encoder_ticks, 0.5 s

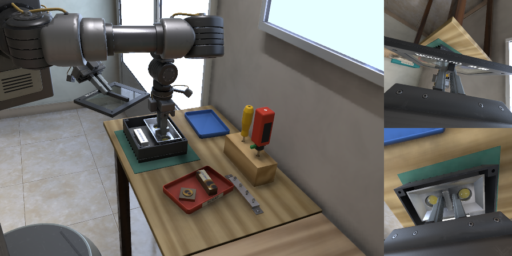R joints 93 36 -114 116 -69 -7 9, 449 -250 51, 0 0 -100, -36 -93 0, 22. L joints 66 36 -91 132 -29 -31 80, 390 -9 121, 21 -79 -58, 96 27 -1, 11. Torso joints 714. Base. Camera -219 -1026 658, 63 59 -50, 71 -70 6
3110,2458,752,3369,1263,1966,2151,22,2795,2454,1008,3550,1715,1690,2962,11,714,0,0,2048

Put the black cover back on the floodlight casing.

3138,2463,765,3389,1244,1991,2168,22,2793,2457,1009,3551,1719,1691,2958,0,714,0,0,2048
